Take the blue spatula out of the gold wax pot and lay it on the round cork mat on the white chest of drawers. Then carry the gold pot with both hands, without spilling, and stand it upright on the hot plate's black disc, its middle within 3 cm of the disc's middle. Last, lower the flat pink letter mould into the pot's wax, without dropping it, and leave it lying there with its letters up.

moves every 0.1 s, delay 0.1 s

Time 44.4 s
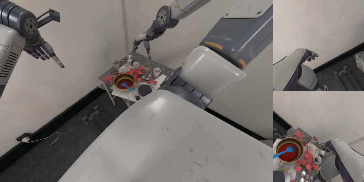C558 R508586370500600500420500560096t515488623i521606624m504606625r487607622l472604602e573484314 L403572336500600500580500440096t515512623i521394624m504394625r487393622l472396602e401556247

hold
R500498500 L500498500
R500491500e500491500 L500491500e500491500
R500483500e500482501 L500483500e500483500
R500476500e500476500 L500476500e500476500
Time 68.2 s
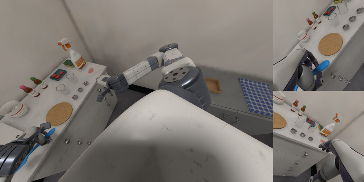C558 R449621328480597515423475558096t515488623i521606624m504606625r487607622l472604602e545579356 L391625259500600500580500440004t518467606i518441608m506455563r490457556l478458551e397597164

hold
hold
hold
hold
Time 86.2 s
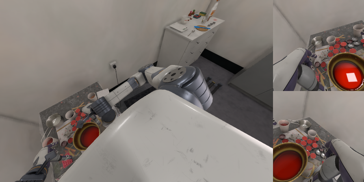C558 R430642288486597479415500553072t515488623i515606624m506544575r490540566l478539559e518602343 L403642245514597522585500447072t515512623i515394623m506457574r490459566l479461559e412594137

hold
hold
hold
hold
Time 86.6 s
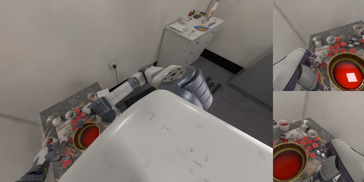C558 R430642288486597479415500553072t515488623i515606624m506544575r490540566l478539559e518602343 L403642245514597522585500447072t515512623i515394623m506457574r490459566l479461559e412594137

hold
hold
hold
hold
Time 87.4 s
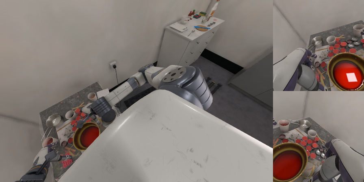C558 R430642288486597479415500553072t515488623i515606624m506544575r490540566l478539559e518602343 L403642245514597522585500447072t515512623i515394623m506457574r490459566l479461559e412594137

hold
hold
hold
hold
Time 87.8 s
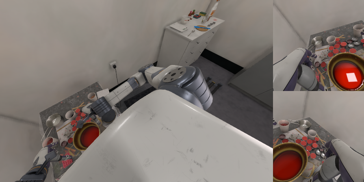C558 R430642288486597479415500553072t515488623i515606624m506544575r490540566l478539559e518602343 L403642245514597522585500447072t515512623i515394623m506457574r490459566l479461559e412594137

hold
hold
hold
hold
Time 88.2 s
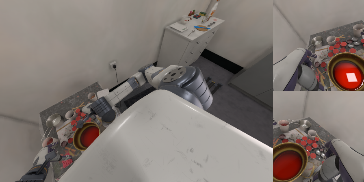C558 R430642288486597479415500553072t515488623i515606624m506544575r490540566l478539559e518602343 L403642245514597522585500447072t515512623i515394623m506457574r490459566l479461559e412594137

hold
hold
hold
hold
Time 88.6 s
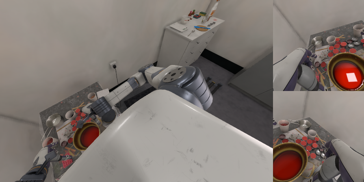C558 R430642288486597479415500553072t515488623i515606624m506544575r490540566l478539559e518602343 L403642245514597522585500447072t515512623i515394623m506457574r490459566l479461559e412594137

hold
hold
hold
hold
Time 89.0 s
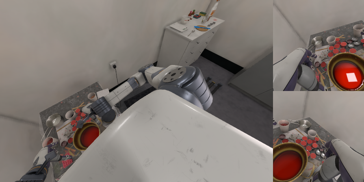C558 R430642288486597479415500553072t515488623i515606624m506544575r490540566l478539559e518602343 L403642245514597522585500447072t515512623i515394623m506457574r490459566l479461559e412594137

hold
hold
hold
hold
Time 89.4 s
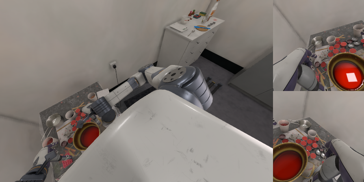C558 R430642288486597479415500553072t515488623i515606624m506544575r490540566l478539559e518602343 L403642245514597522585500447072t515512623i515394623m506457574r490459566l479461559e412594137

hold
hold
hold
hold
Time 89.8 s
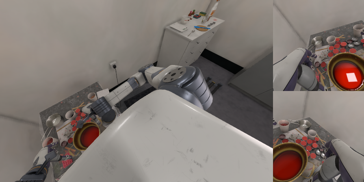C558 R430642288486597479415500553072t515488623i515606624m506544575r490540566l478539559e518602343 L403642245514597522585500447072t515512623i515394623m506457574r490459566l479461559e412594137

hold
hold
hold
hold
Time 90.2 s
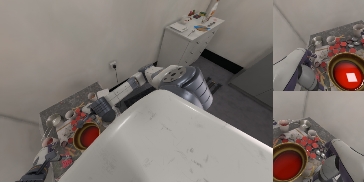C558 R430642288486597479415500553072t515488623i515606624m506544575r490540566l478539559e518602343 L403642245514597522585500447072t515512623i515394623m506457574r490459566l479461559e412594137

hold
hold
hold
hold
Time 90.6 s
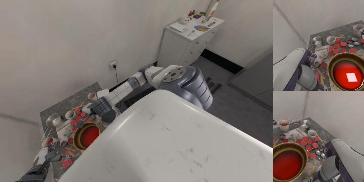C558 R430642288486597479415500553072t515488623i515606624m506544575r490540566l478539559e518602343 L403642245514597522585500447072t515512623i515394623m506457574r490459566l479461559e412594137

hold
hold
hold
hold
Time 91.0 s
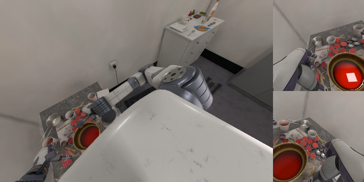C558 R430642288486597479415500553072t515488623i515606624m506544575r490540566l478539559e518602343 L403642245514597522585500447072t515512623i515394623m506457574r490459566l479461559e412594137

hold
hold
hold
hold
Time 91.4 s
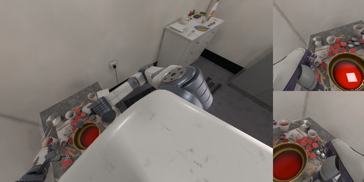C558 R430642288486597479415500553072t515488623i515606624m506544575r490540566l478539559e518602343 L403642245514597522585500447072t515512623i515394623m506457574r490459566l479461559e412594137

hold
hold
hold
hold
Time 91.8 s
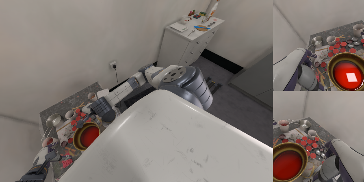C558 R430642288486597479415500553072t515488623i515606624m506544575r490540566l478539559e518602343 L403642245514597522585500447072t515512623i515394623m506457574r490459566l479461559e412594137

hold
hold
hold
hold
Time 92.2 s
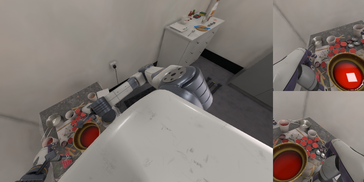C558 R430642288486597479415500553072t515488623i515606624m506544575r490540566l478539559e518602343 L403642245514597522585500447072t515512623i515394623m506457574r490459566l479461559e412594137

hold
hold
Rt500501500i500499500 Lt500498501i500502501
R500503500t500511502i500490502 L500503500t500490502i500511502
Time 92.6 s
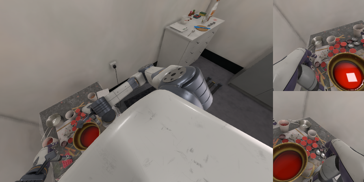C558 R430642288486597479415500553071t515488623i515605624m506544575r490540566l478539559e518602343 L403642245514597522585500447071t515512623i515394624m506457574r490459566l479461559e412594137

R499507500t500509502i500492502m500500499r500500499 L499507500i500510502
R499514499t500507501i500493501 L499514499t500494501
R498519499i500496501 L498519499i500501500
R498524498t500506501i500493501m500500497r500500498l501501498 L498524499
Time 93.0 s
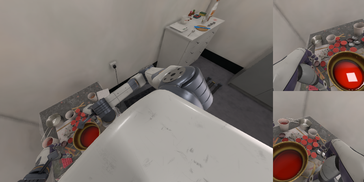C558 R429647288486597479415500553057t515498625i515595626m506544574r490540566l478539559e519604342 L402647245514597522585500447057t515503625i515404626m506457574r490459566l479461559e414596137

R498528498t499500500i500499500m500500501r500501500l501500500 L498528498
R497530499t500503500i500496500m500500499r500501499l500500499e502507494 L498530498t500500499
R498530499t500498499i500503499m500500502r500500501l500500501 L498530499t500501500i500502500
R498530499t501504500i500497500m500500499r500500499l500500499 L499531499t500495501i500507501m500500498r500500498l500500498
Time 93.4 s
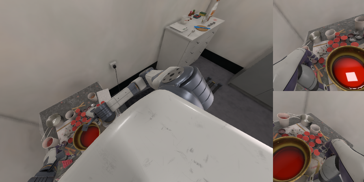C558 R428659287487597479415500553052t515501625i516591626m506544573r490541565l479539558e519607339 L402659244514597522585500447057t515503625i515405626m506457574r490459566l479461559e417600138

R499530499t500498499i500504499m500500501r500500501l500500501 L499530499t500499500i500501500m500499500r499500500l501500500
R500526500 L500526499t500495500i500503500m500500499r500500499l500500499
R500520500 L500520500t500495500i500503500m500500497r500500497l501500497
R500512500 L500513500t500501500i500499500m500500501r500500501l500500501
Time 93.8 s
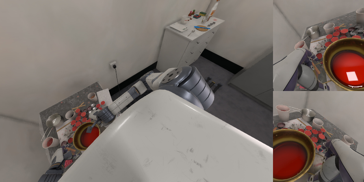C558 R428670287486597479415500553055t515499624i515595625m506544574r490541566l478539559e521611335 L401670244514597522585500447050t515498625i515410626m506457572r490460564l479461558e421604139

R500507500 L500507500t500504499i500495499
R500503500 L500503500t500504499r500500502l500500502
Lr500500501
Li500499500
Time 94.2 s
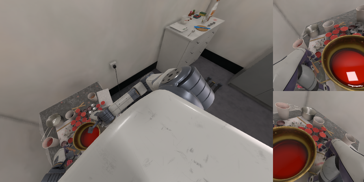C558 R428672287486597479415500553056t515499624i515595625m506544574r490541566l478539559e521611334 L401672244514597522585500447056t515502624i515405625m506456574r490460566l479461559e421605139

Rt500508500i500493500 Lt500494500i500507500
Rt500514500i500487500 Lt500488500i500514500
Rt500509500i500493500 Lt500488500i500512500
Rt500505500i500496500m500500499r500500499 Lt500497500i500503500
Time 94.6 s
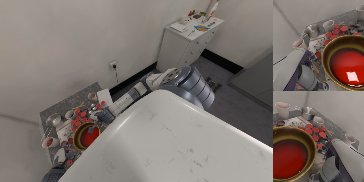C558 R428672287486597479415500553043t515507624i515587625m506544574r490541566l478539559e521611334 L401672244514597522585500447043t515493624i515415625m506456574r490460566l479461559e421605139

Rt500506500i500494500m500500497r500500497l501500497 Lt500494500i500506500m500500497r500500497l500499498
Ll501500497
Rt500509500i500492500m500500497r500500497 Lt500492500i500508500m500500497r500500497l501500497
Ri500492500m500500497r500500497l500500498 Li501508500m500500497r500500497l501500498
